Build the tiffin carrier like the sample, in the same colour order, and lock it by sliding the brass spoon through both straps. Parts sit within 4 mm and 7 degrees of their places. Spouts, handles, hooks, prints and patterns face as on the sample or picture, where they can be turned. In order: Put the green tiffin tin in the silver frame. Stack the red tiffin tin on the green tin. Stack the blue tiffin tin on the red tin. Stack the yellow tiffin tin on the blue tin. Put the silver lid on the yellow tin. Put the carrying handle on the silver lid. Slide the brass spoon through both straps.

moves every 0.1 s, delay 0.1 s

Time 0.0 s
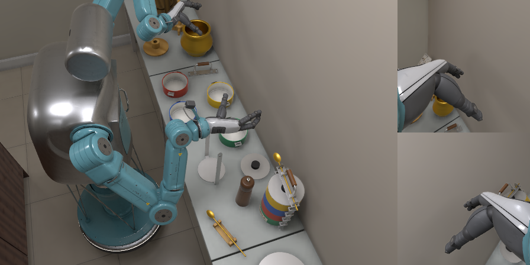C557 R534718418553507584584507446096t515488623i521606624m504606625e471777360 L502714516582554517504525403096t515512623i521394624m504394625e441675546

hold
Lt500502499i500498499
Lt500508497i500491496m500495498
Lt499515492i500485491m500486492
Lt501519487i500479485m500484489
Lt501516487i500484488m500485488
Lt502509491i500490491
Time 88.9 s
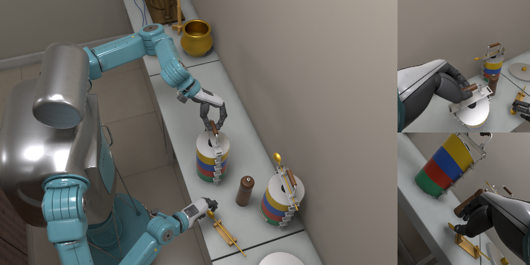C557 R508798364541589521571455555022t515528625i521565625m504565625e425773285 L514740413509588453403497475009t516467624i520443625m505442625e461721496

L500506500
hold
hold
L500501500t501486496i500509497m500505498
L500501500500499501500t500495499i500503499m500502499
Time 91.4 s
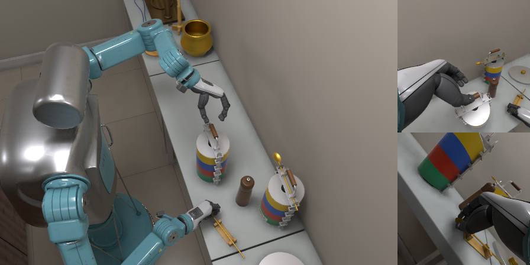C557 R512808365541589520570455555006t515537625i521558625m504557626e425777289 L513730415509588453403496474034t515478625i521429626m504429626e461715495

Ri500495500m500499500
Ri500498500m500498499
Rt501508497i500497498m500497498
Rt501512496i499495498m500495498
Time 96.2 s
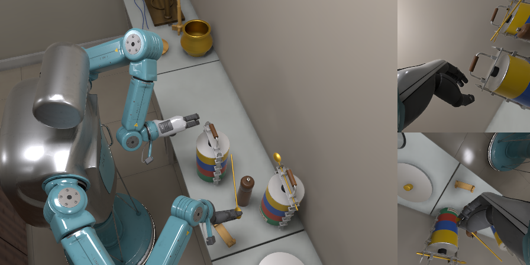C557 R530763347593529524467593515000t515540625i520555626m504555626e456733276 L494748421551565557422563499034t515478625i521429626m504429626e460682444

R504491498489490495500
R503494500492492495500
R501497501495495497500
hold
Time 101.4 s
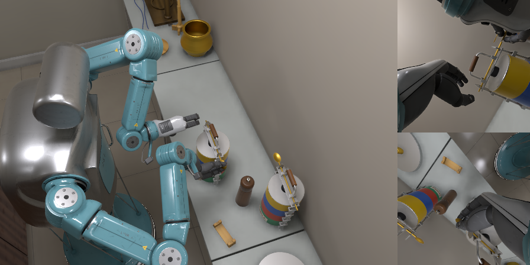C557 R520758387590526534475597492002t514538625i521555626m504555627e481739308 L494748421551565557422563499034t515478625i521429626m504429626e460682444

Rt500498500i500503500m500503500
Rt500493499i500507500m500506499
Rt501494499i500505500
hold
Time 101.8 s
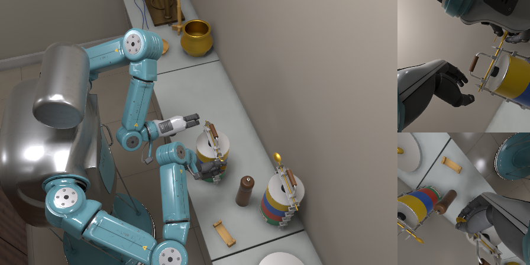C557 R520758387590526534475597492012t514534625i521561626m504561626e480739308 L494748421551565557422563499034t515478625i521429626m504429626e460682444

Rt501499500m500501500
R498499500t500496500i500503500m500504500 L499498503
R493498498t500493500i500506500m501506500 L498493507
R487496495 L496486513
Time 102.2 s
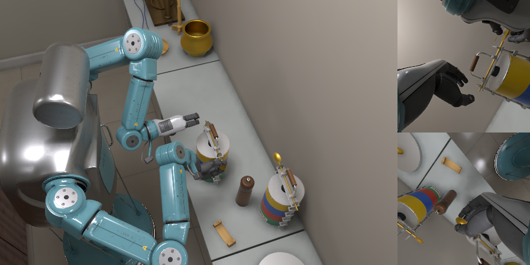C557 R519758386590526534475597492020t515529624i521564626m504565626e481739308 L494747422551565557422563499034t515478625i521429626m504429626e460681445

R480494491m500503500 L493479519
R481493486t500497500i500503500m500503500 L492479520
R488492479t500493500i500508500m500508500 L494483516
R497492472t500490500i500510500m500510500 L497490509
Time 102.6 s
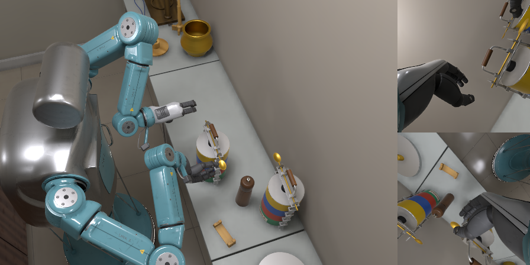C557 R512755382590526534475597492032t515523624i521570626m504570626e479738305 L491739430551565556422563499034t515478625i521429626m504429626e457675454

R503492465 L499496504
R505493467 L500499501
R504495475
R503497485
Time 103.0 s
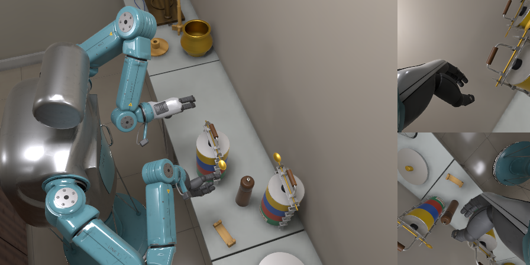C557 R512752368590526535475597492050t515515624i521579626m504579626e472735291 L490737431551565556422563499034t515478625i521429626m504429626e455673457

hold
hold
hold
hold
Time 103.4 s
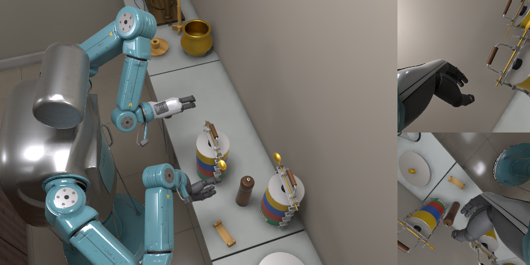C557 R513752366590526535475597492050t515514624i521579626m504579626e469734287 L491737431551565557422563499034t515478625i521429626m504429626e455673457

hold
hold
hold
hold
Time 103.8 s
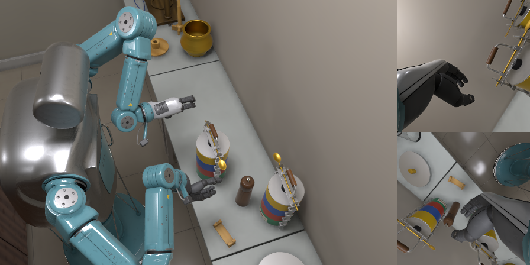C557 R513752366590526534475597492050t515514624i521579626m504579626e469734287 L491737431551565557422563499034t515478625i521429626m504429626e455673457

hold
hold
hold
hold
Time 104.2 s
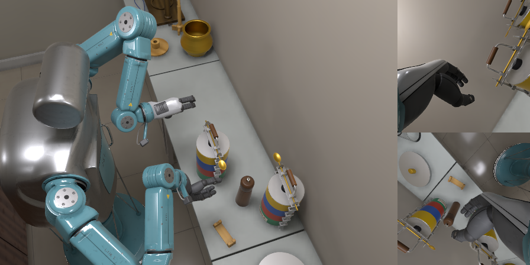C557 R513752366590526534475597492050t515514624i521579626m504579626e469734287 L491737431551565557422563499034t515478625i521429626m504429626e455673457

done
